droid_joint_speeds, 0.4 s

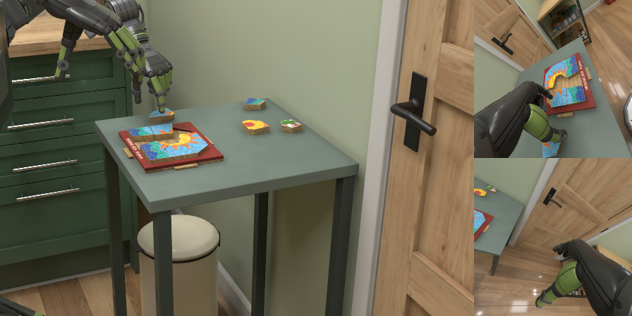R joints 7 105 42 115 -74 94 -146, 334 -360 300, 0 0 -100, 100 0 0, 96, tips 15 -12 123, 21 106 124, 4 106 125, -13 107 122, -28 104 102. L joints 119 60 -117 128 90 -44 16, 400 143 69, 2 0 -100, -62 79 -2, 49, tips 15 -3 124, 15 -91 126, 7 -44 74, -10 -40 65, -21 -39 59. Torso joints 311. Base. Camera 430 -1417 635, 10 90 -41, 99 -10 2

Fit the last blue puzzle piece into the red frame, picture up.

[0.00, 0.01, 0.00, -0.01, 0.01, 0.00, 0.00, 0.00, 0.000, 0.000, 0.000, 0.000, 0.000, 0.000, 0.000, 0.000, 0.000, 0.000, 0.000, 0.000, 0.000, 0.000, 0.000, 0.15, 0.22, -0.16, 0.05, -0.64, -0.39, 1.20, 0.48, 0.000, 0.000, 0.000, 0.000, 0.000, 0.000, 0.000, 0.000, 0.000, 0.000, 0.000, 0.000, 0.000, 0.000, 0.000, -0.004, 0.000, 0.000, 0.000]
